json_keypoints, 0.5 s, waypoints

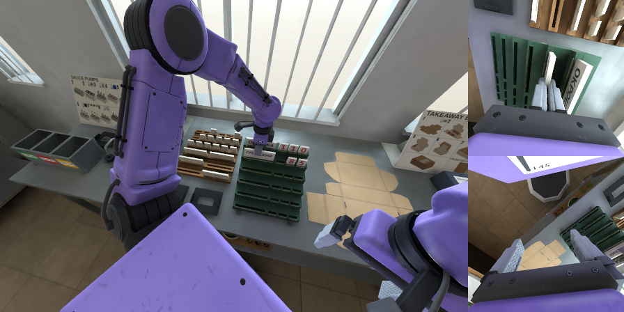R 258 -75 381, 0 0 -100, 0 100 0, 94. L 488 271 192, 0 0 -100, 86 51 0, 7. Base. Head 43 51. Camera 106 52 694, 46 43 -78, 68 -73 0
{"right": {"points": [258.0, -75.4, 501.0, 257.9, -132.3, 380.9, 257.9, -18.3, 381.0]}, "left": {"points": [488.7, 271.4, 312.2, 499.7, 278.3, 192.2, 476.6, 264.5, 192.3]}, "base": [0.0, 0.0, 0.000], "head": [0.753, 0.892]}

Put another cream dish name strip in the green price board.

{"right": {"points": [257.9, -75.4, 501.0, 257.7, -132.2, 381.0, 257.8, -18.2, 381.1]}, "left": {"points": [489.0, 271.4, 299.0, 497.2, 276.6, 179.0, 480.0, 266.4, 179.0]}}
